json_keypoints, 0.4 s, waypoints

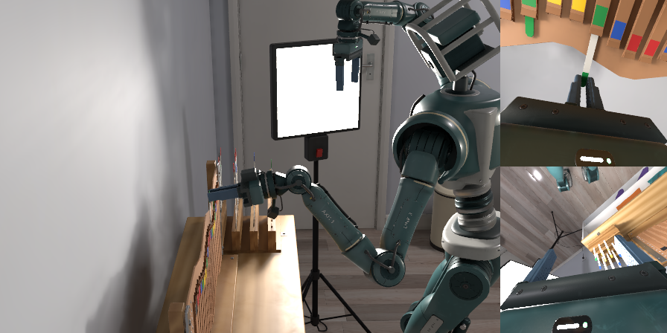R 353 -6 427, 0 0 -100, 0 100 0, 110. L 478 552 258, 87 47 -17, -47 88 0, 11. Base. Camera -302 1728 849, 47 -81 -35, -87 -49 -3
{"right": {"points": [352.5, -5.9, 546.8, 352.5, -70.7, 426.7, 352.6, 59.3, 427.0]}, "left": {"points": [373.3, 496.5, 277.6, 470.3, 565.9, 257.6, 484.8, 538.8, 257.5]}, "base": [0.0, 0.0, 0.000]}

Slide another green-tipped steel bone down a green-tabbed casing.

{"right": {"points": [352.4, -6.0, 547.1, 352.4, -70.8, 427.0, 352.5, 59.2, 427.2]}, "left": {"points": [372.8, 496.9, 231.6, 470.0, 565.7, 210.8, 483.9, 539.8, 210.8]}, "base": [0.1, 0.0, 0.000]}
